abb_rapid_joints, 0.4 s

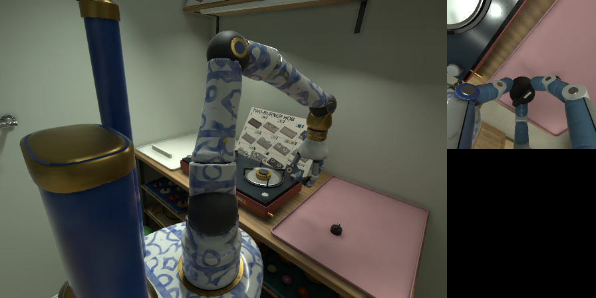R joints -50 21 -67 111 22 61 52, 453 -40 155, 1 0 -100, 20 -98 1, 26, tips 0 -20 146, 19 11 146, -18 11 146. Torso joints 479. Base. Camera -220 -291 527, 67 64 -38, 70 -71 4
MoveAbsJ [-49.7,21.4,-66.8,111.0,22.4,61.3,51.8], vmax, fine, tool0;
g_MoveTo 26.3;
Set_thumb [0.0,-20.3,145.6];
Set_index [19.1,10.7,145.7];
Set_middle [-18.3,10.6,145.8];
Set_torso [479.3];
Set_base [0.0,0.0,0.0];

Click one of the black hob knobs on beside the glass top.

MoveAbsJ [-69.9,17.7,-71.1,114.8,19.2,60.4,68.2], vmax, fine, tool0;
g_MoveTo 11.3;
Set_thumb [0.0,-6.6,139.2];
Set_index [0.2,0.7,135.9];
Set_middle [-0.3,0.4,135.6];
Set_base [0.0,-0.1,0.0];
